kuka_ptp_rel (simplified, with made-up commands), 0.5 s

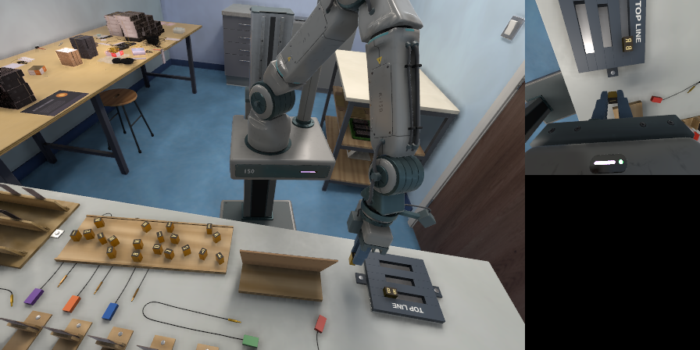R joints -40 30 -20 116 9 29 -61, 503 176 877, 14 -4 -99, 96 -24 15, 16. Torso joints 496. Base. Camera 793 -91 1381, -74 8 -66, 6 100 6

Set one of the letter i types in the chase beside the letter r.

PTP_REL {A1 -2.46, A2 9.91, A3 1.61, A4 -17.51, A5 -0.64, A6 6.93, A7 5.28}
GRIP(0.2)
